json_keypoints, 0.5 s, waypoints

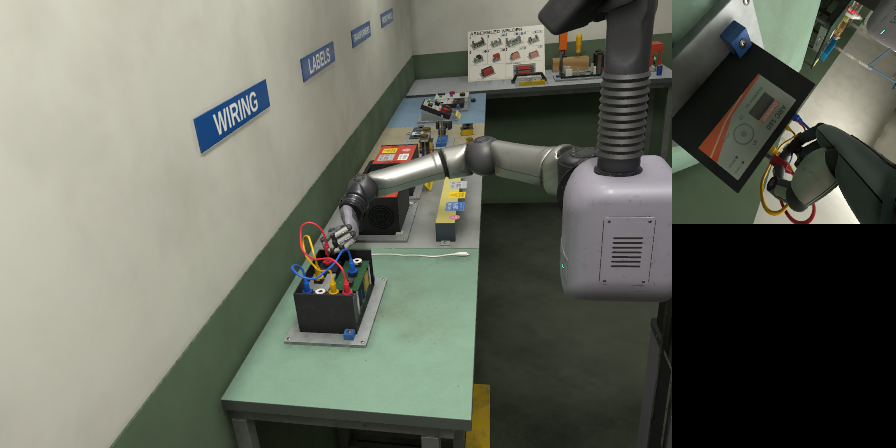R 600 -141 970, 70 62 -34, -67 74 -2, 1, tips 14 28 90, 16 46 92, 6 38 52, -9 36 47. Base. Camera 236 927 1523, 27 -87 -40, -96 -24 -12
{"arm": {"points": [515.6, -216.0, 1010.6, 607.1, -149.2, 969.8, 593.0, -133.4, 969.4], "thumb": [13.9, 28.3, 90.4], "index": [15.8, 46.1, 91.9], "middle": [5.7, 37.9, 52.1], "ring": [-8.6, 36.1, 46.8]}, "base": [0.0, 0.0, 0.000]}

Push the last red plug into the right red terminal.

{"arm": {"points": [518.2, -218.2, 998.8, 607.9, -149.3, 957.5, 594.5, -134.5, 958.1], "thumb": [16.0, 45.9, 80.4], "index": [19.6, 28.4, 77.2], "middle": [5.7, 37.9, 52.0], "ring": [-8.6, 36.2, 46.7]}}
